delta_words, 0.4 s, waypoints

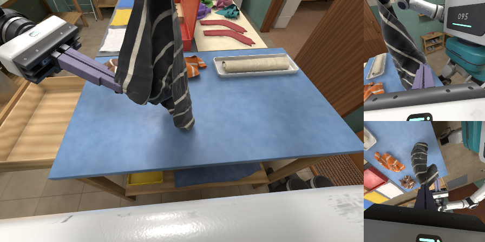R -23 28 286, -44 89 11, -51 -14 -85, 2. L -128 214 235, 88 42 -23, -25 0 -97, 3. Base. Head -5 56. Camera 1252, 0 83 56, 100 0 0

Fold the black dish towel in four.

R right 3 near 3 tipaway 0 close 1 L left 3 up 7 near 3 tipaway 1 ccw 1 tipleft 1 open 3 B500500500
